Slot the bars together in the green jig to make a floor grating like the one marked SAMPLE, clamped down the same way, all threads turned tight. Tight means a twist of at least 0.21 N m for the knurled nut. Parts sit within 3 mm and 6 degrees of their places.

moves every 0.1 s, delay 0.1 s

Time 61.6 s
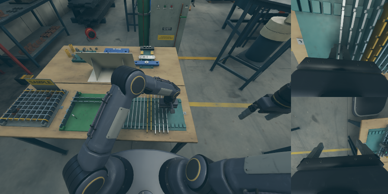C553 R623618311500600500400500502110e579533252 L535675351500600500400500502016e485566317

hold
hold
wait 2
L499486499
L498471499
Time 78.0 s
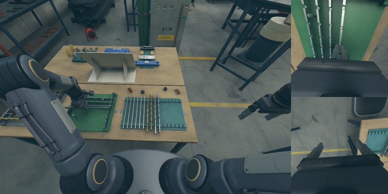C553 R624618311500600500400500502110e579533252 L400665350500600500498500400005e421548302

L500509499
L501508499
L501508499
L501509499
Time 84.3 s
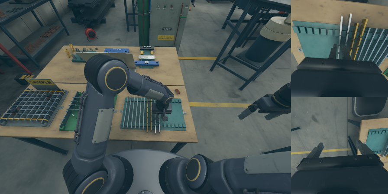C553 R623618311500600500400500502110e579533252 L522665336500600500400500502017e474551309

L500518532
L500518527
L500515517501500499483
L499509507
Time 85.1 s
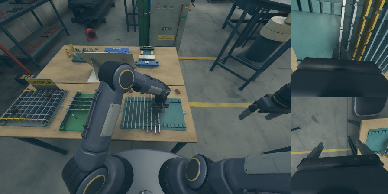C553 R623618311500600500400500502110e579533252 L522675352500600500400500502005e477562318

hold
hold
L499487499
L498472499
L494460499500497500500
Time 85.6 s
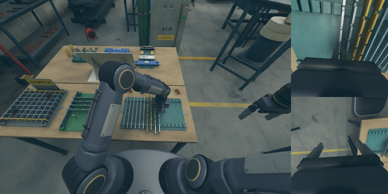C554 R623618311500600500400500502110e579533252 L522672352500600500400500502005e475559316

L487457498500493500500
L472466497500488500500
L458482496500484500500
L450492496500481500500
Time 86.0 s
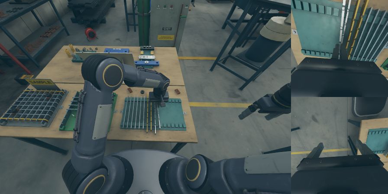C553 R623618311500600500400500502110e579533252 L513658351500600500401500489005e465549310

L448496496500480500500
L449498496500481500500
L449499496500481500500
L450499495500482500500
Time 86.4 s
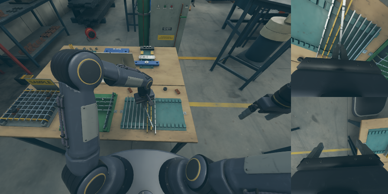C553 R624618311500600500400500502110e579533252 L492656349501600500408501461005e454543305

L449499495500481501500
L449498495500481501500
L450498496500482500500
L449498496500481500500
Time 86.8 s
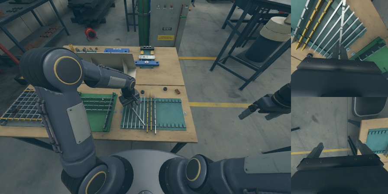C553 R624618311500600500400500502110e579533252 L473657348500600500421500439005e447541300

L449499496500481500500e476497490
L450499495500482500500
L449498495500481500500
L450498495500481500500
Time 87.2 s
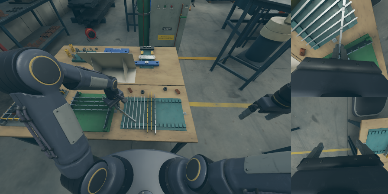C553 R624618311500600500400500502110e579533252 L449657346500600500444500417005e435539295

L450499496500481501500
L450499496500481501500
L450498496500482500500
L449498496500481500500
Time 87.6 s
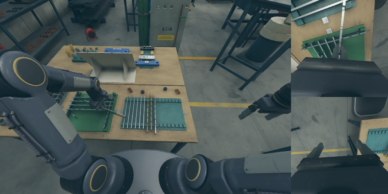C553 R624618311500600500400500502110e579533252 L427657344500600500470500405005e428539292

L451499496500482500500
L453503496500485501500
L458507496500489501500
L470512497500493501500
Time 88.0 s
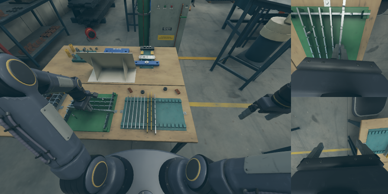C553 R624618311500600500400500502110e580533252 L409657342500600500492500400005e424541292

L483515498
L493511498
hold
L501498499
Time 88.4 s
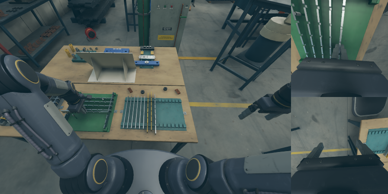C553 R624618311500600500400500502110e580533252 L400663341499600500498500400005e421544296

hold
hold
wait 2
L501498499
hold
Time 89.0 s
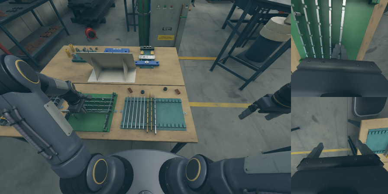C553 R624618311500600500400500502110e580533252 L400663341499600500498500400005e421544296

hold
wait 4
L500503499501500499500
L501508499
L501510499
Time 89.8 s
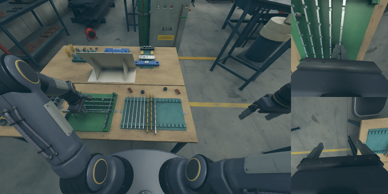C553 R624618311500600500400500502110e579533252 L400664341500600500498500400005e420545297

L500508500
L500508499
L500508499
L500509499
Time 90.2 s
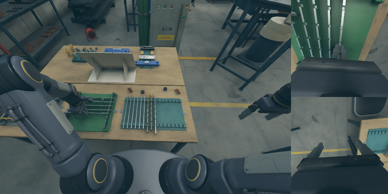C553 R624618311500600500400500502110e580533252 L400669341500600500498500400005e420547300

L500510499
L500506499
hold
L500501499
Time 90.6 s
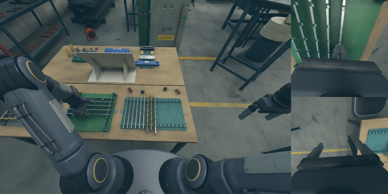C553 R624618311500600500400500502110e579533252 L400672342500600500498501400005e419549302

hold
L500502499500500500512
hold
hold
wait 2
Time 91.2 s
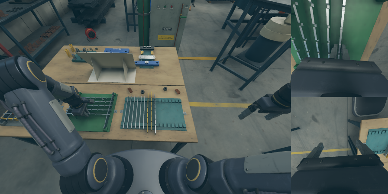C553 R624618311500600500400500502110e580533252 L400673342500600500498500400017e419549302

hold
hold
hold
L500487500
L503475499500501500500
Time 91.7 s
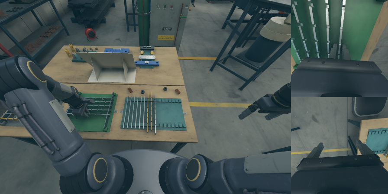C553 R624618311500600500400500502110e580533252 L400672341500600500498500400017e419548301

L515471498500506500500
L529476496500512500500
L538484496500516500500
L542494495500517500500
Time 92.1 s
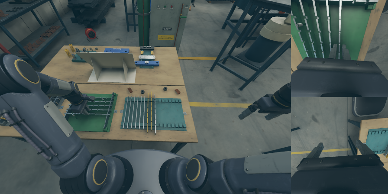C553 R624618311500600500400500502110e579533252 L409661341500600501486501401017e424541293

L543499496500518500500
L544499495500518500500
L543499495500518500500
L544499495500518500500
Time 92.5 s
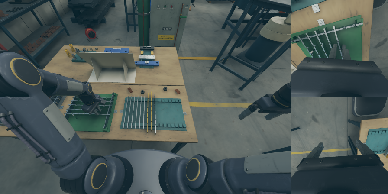C553 R624618311500600500400500502110e579533252 L427661339500600501460500408017e430539292

L544500495499518500500
L544500495500519500500
L543500495500518499500
L543499495500518499500e511501505
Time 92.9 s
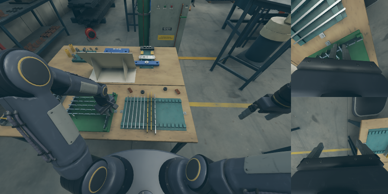C553 R624618311500600500400500502110e579533252 L446661338499600500436500423017e436538294

L543500495500518500500
L543500495500518500500
L544499495500518499500
L544499495500518499500
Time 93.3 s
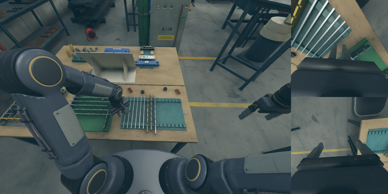C553 R624618311500600500400500502110e579533252 L463661336499600500420500440017e441539296

L543500495500518500500
L543500495500519500500
L543499495500518499500
L543499495500518499500
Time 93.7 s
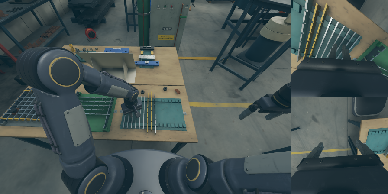C553 R624618311500600500400500502110e579533252 L482661335499600500407500464017e450540299

L543499495500518500500
L544500495500518500500
L542501495500515499500
L539503495500512499500
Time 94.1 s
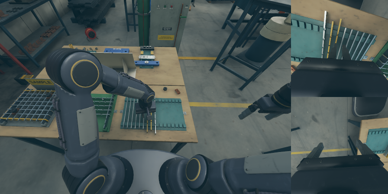C553 R624618311500600500400500502110e579533252 L504661333500600500400500493017e463544303

L530507496500507500500
L520511498
L508507499
L502502499
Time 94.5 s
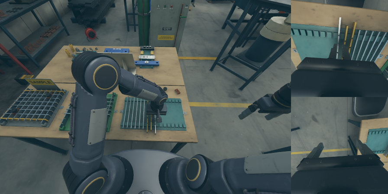C553 R623618311500600500400500502110e579533252 L515664332499600500400499502017e469547306

hold
hold
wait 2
L498500499
hold
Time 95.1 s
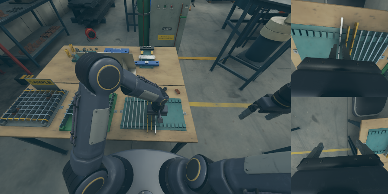C553 R623618311500600500400500502110e579533252 L515664332500600500400500502017e470547306

L498499500
hold
hold
hold
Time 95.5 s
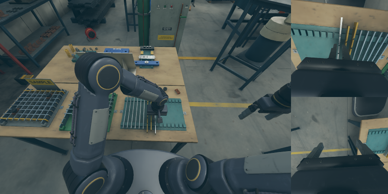C553 R623618311500600500400500502110e579533252 L515664332500600500400500502017e470547306

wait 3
L500505512
L500511525
L500516533
L500518532
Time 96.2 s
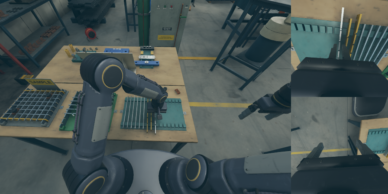C553 R623618311500600500400500502110e579533252 L515669341500600500400500502017e471553312

L500517525501500499500
L499515517501500499483
L499509508
L499504501
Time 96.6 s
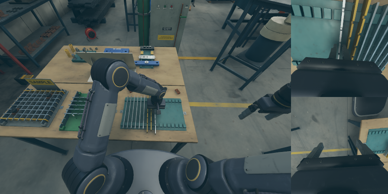C553 R623618311500600500400500502110e579533252 L515675349500600500400500502017e473559317

L500500499
hold
hold
hold
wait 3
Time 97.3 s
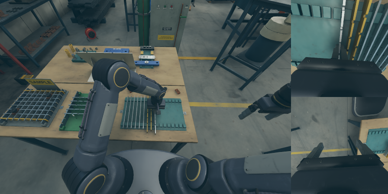C553 R623618311500600500400500502110e579533252 L516676349500600500400500502005e473559317

hold
L500498499
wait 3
L499485500e493494498
L498471499e487487493
L494460499500497500500
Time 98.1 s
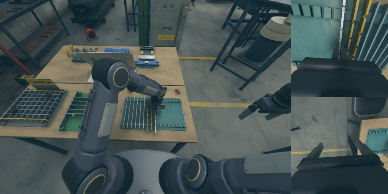C553 R623618311500600500400500502110e579533252 L516672349500600500400500502005e470556315

L487457497500493500500
L473467496500488500500
L459482494500484500500
L453493493500482500500
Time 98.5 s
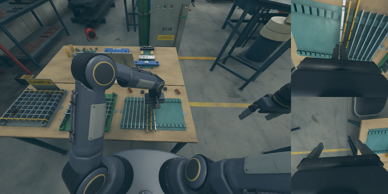C553 R623618311500600500400500502110e579533252 L507657348500600500401500489005e460547308

L452497493500481500500
L453499493500481500500
L452499493500481500500
L452498493499481501500
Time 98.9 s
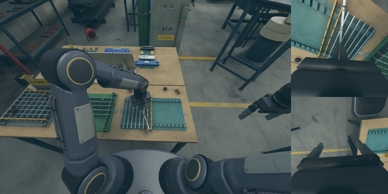C553 R624618311500600500400500502110e579533252 L487657345501600501408501461005e450542302

L452498493499481501500
L453499493500482500500
L452499493500481500500
L452498493500481500500
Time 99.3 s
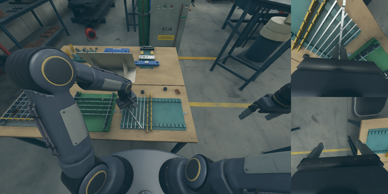C553 R624618311500600500400500502110e579533252 L467657342500600500423500436005e441539296

L452498493500481500500
L452499493500481500500
L452499493500482501500
L452498493500482501500
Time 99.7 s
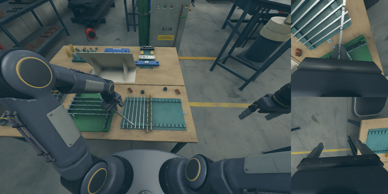C553 R624618311500600500400500502110e579533252 L449657340501600500441500419005e435537292

L453498493500481500500
L453499493500481500500
L453499493500481501500
L453499493500481501500
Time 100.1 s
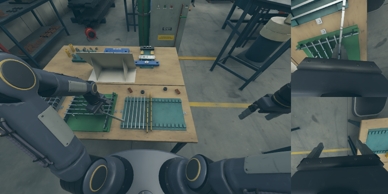C553 R624618311500600500400500502110e579533252 L426657337500600500470500405005e428537287

L454499493500482500500
L455502493500485500500
L458506494500488501500
L471513496500493501500
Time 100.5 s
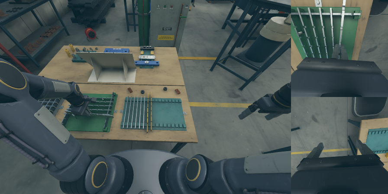C553 R624618311500600500400500502110e580533252 L406658334500600500494500400005e423539287

L483516497
L493510498
L499502499
hold
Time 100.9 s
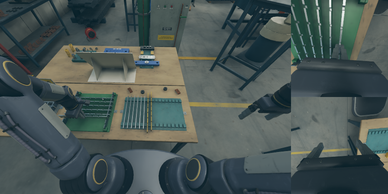C553 R624618311500600500400500502110e580533252 L400663333500600500499500400005e421541291

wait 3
L500498499
hold
hold
L500503499
L500507499
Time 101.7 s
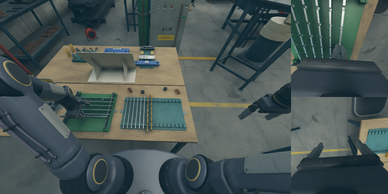C553 R624618311500600500400500502110e580533252 L400663333499600500498500400005e421542291

L500509499500501499500
L500509500
L500509500501500500500
L500508499
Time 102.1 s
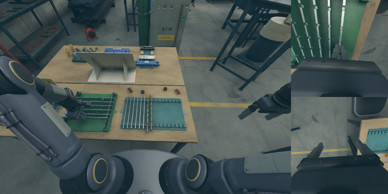C553 R624618311500600500400500502110e580533252 L400667333500600500498500400005e420544294

L500509499
L500511499
L500506499
L500501499
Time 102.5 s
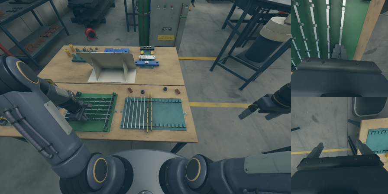C553 R624618311500600500400500502110e580533252 L400672333500600500498500400004e419546297

hold
hold
L500502499500500500512
hold
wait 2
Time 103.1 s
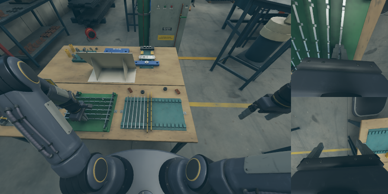C553 R624618311500600500400500502110e579533252 L400672333500600500498500400007e418546298

hold
hold
hold
hold
hold
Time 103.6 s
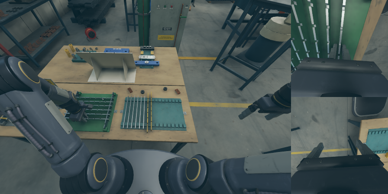C553 R624618311500600500400500502110e579533252 L400673333500600500498500400017e418546298

L501487499
L503475500500501500500
L514471500500506500500
L526475500500512500500
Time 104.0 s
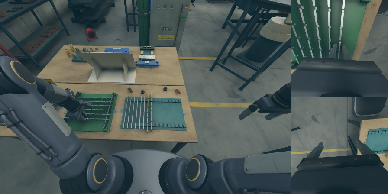C553 R624618311500600500400500502110e580533252 L401666333500600501496501400017e420544294

L535484500500516500500
L539493500500517500500
L541499500499518500500e507497499
L541500500500518500500e507498501
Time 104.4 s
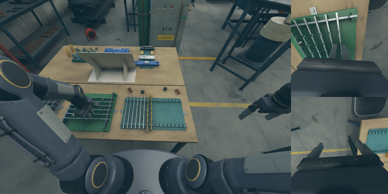C553 R624618311500600500400500502110e579533252 L419660334500600500470500405017e425538288

L541500500500518500500
L541499501500518499500
L542499501500519499500
L541499500500518500500
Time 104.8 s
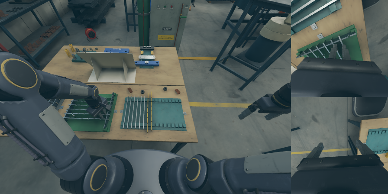C553 R624618311500600500400500502110e579533252 L437661335500600500445500417017e430538290

L542500500500518500500
L541500500500518499500
L542500501500519499500
L540499501500518500500
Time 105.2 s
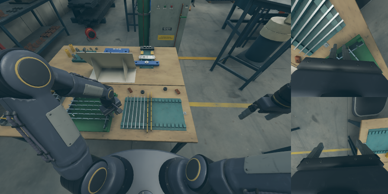C553 R624618311500600500400500502110e579533252 L455661336500600500424500435017e437538294

L540499500500518500500
L541499500500518499500
L541500501500518499500
L541500501500518500500
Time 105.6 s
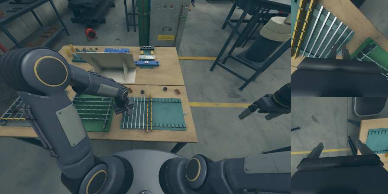C553 R624618311500600500400500502110e579533252 L473661336500600500409500458017e445539298

L541500501501518500500
L540499500500518499500
L540499500500518499500
L540500501500517500500
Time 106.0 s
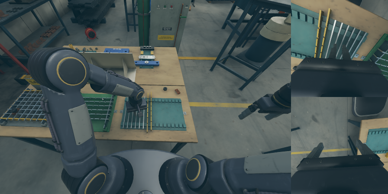C553 R624618311500600500400500502110e579533252 L488661337500600500402500481017e451541302

L540501501500515500500
L538503500500512499500
L529508500501507499500
L518510500
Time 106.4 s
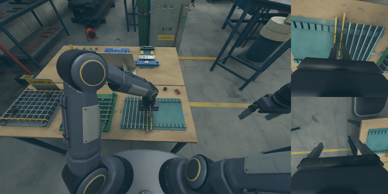C553 R623618311500600500400500502110e579533252 L506662338500600500400500502017e463546307

L509507499
L502502499500500500500
hold
hold
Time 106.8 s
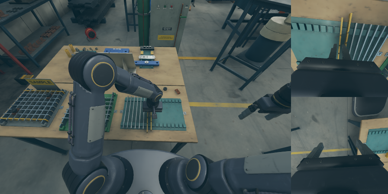C553 R623618311500600500400500502110e579533252 L509664338500600500400500502017e466548308

hold
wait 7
L499505513
L499511526
L499516532
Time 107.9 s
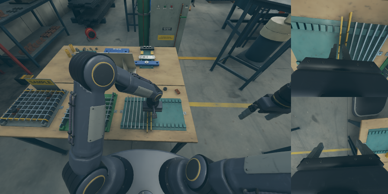C553 R623618311500600500400500502110e579533252 L509665340500600500400500502017e466549309

L500518532
L500518525
L500515516500500499483
L499509508
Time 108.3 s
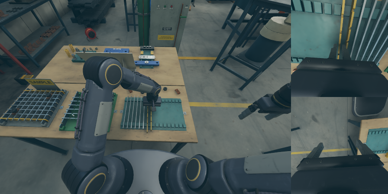C553 R623618311500600500400500502110e579533252 L509673353500600500400500502017e468558317

L500503502
hold
hold
hold
